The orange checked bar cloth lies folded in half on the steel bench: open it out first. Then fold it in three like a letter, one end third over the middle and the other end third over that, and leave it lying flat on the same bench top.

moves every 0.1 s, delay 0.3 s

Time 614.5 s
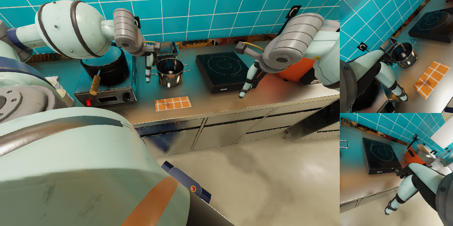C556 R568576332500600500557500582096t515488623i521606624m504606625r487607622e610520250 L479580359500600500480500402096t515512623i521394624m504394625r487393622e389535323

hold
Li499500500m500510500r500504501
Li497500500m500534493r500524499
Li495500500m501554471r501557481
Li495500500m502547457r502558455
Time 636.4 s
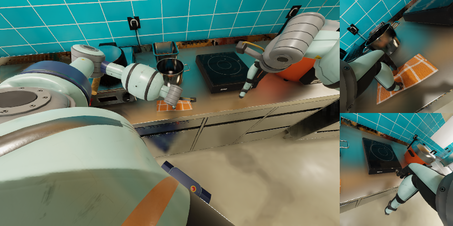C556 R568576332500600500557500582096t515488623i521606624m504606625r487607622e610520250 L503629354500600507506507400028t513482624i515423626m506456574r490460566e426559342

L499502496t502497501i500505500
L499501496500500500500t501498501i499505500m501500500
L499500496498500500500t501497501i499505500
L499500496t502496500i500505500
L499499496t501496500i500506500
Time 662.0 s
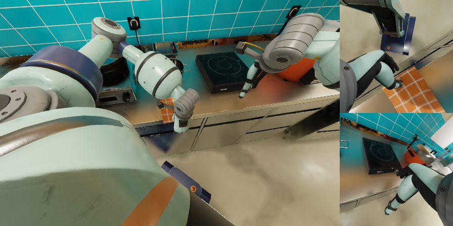C556 R568576332500600500557500582096t515488623i521606624m504606625r487607622e610520250 L505623323489571570489429570032t515476624i521430625m504430625r488429622e447543349

L500513505
L500513506
L500513506500499500500
L500512505
L500507503
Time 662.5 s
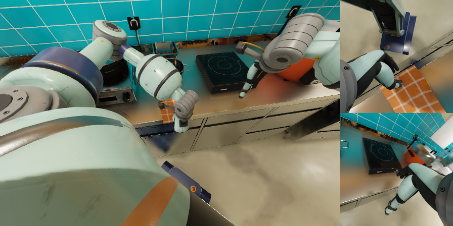C556 R568576332500600500557500582096t515488623i521606624m504606625r487607622e610520250 L505627325488571570488429570032t515476624i521430625m504430625r488429622e447545349

hold
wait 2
Lt500498500i500503500m500503500r500503500
Lt500496500i500504500m500505500r500505500
Li500504500
Lt500497500i500504500m500505500r500505500
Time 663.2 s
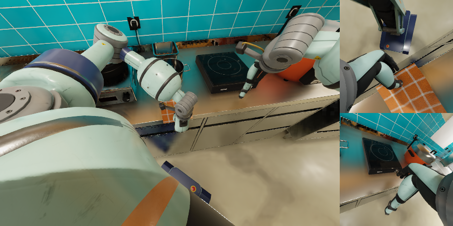C556 R568576332500600500557500582096t515488623i521606624m504606625r487607622e610520250 L506631328488571570488429570032t515476624i521430625m504430625r488429622e447547348

Lt499497500i500504500m500505500r500505500
Lt499497500i500504500m500505500r500505500
Lt500497500i500505500m500505500r500505500
Lt500497500i500505500m500505500r500505500
Lt500496500i500505500m500505500r500505500
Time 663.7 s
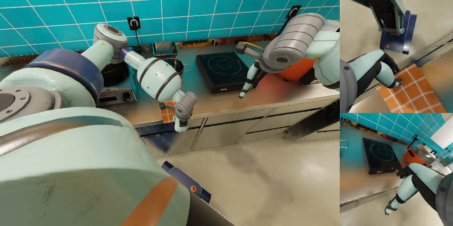C556 R568576332500600500557500582096t515488623i521606624m504606625r487607622e610520250 L506631328488571570488429570020t515472624i521436625m504437625r488436622e447547348

Lt500496500i500505500m500505500r500505500
Lt500496500i500505500m500505500r500505500
Lt500496500i500505500m500505500r500505500
Lt500496500i500505500m500505500r500505500
Lt500495500i500506499m500505500r500505500
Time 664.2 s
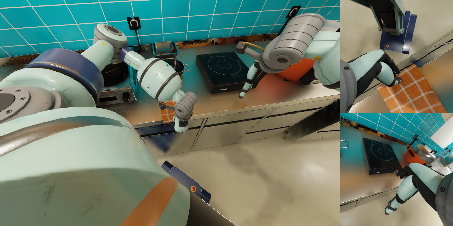C556 R568576332500600500557500582096t515488623i521606624m504606625r487607622e610520250 L505631328488571570488429570007t515466624i521444625m504445625r488444622e447547348

Lt500494500i500507498m500504500r500504500
Lt500496499i500505498m500501499
Lt501490497i499508497m500503498
Lt501488496i499509497
L498498500498500500500
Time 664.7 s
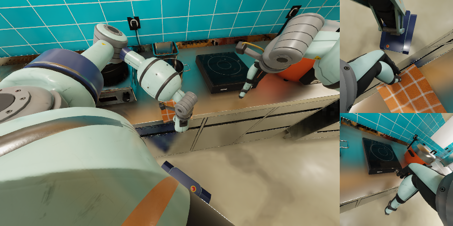C556 R568576332500600500557500582096t515488623i521606624m504606625r487607622e610520250 L506631328488571570488429570000t515464625i521447626m504452626r488452622e447547348

L498492502495500499500m500503499
L498488505492500498500
L498486505491500498500
L498486507489500498500
L497487508485500498500
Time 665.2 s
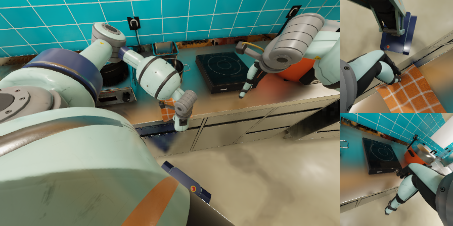C556 R568576332500600500557500582096t515488623i521606624m504606625r487607622e610520250 L505630328488573567487432572000t514464625i522450626m504451626r488453622e445546348

L498487510483500497500
L498488511482500496500
L497490511481500496500
L496492512481500497500e495501499
L496494512481500497500
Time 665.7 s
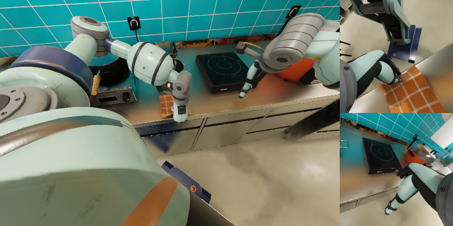C556 R568576332500600500557500582096t515488623i521606624m504606625r487607622e610520250 L505624332491587549485451586000t514464625i522450626m504451626r488453622e434542347

L497494513481500497500
L497496512482500496500
L497499512485500496500
L496502511486500497500
L497502512487500498500
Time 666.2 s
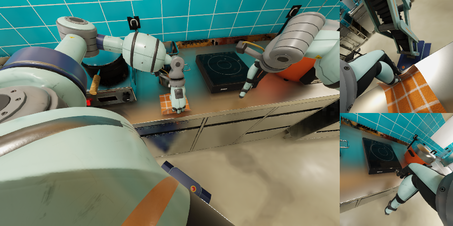C556 R568576332500600500557500582096t515488623i521606624m504606625r487607622e610520250 L504620337497599516483484597000t514464625i522450626m504451626r488453622e427542346

L496506513489500498500
L496511514492500499500
L496512511495500500500
L498506505
L499501500
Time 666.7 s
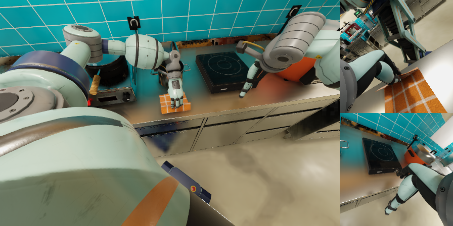C556 R568576332500600500557500582096t515488623i521606624m504606625r487607622e610520250 L503621344502600491482510598000t514464625i522450626m504451626r488453622e428547345

hold
L499499498501500500500
hold
Lt501489497i499506498m500503498r500499500
Lt501495498i499499500m500497499r499494500
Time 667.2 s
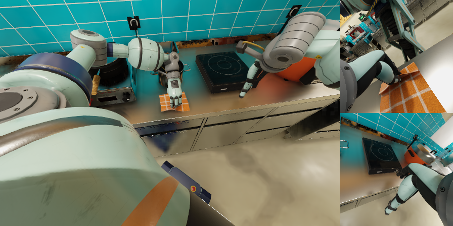C556 R568576332500600500557500582096t515488623i521606624m504606625r487607622e610520250 L502624347502599486483514597000t514464625i522450626m504451626r488453622e431549346

Lt501503499i500490501m500488500r499487500
Lt501506499i500487500m500486500r500482501
Lt501507500i500484501m500488500r500489500
Li500488499m500495499
Li500496499m500498500r500499499
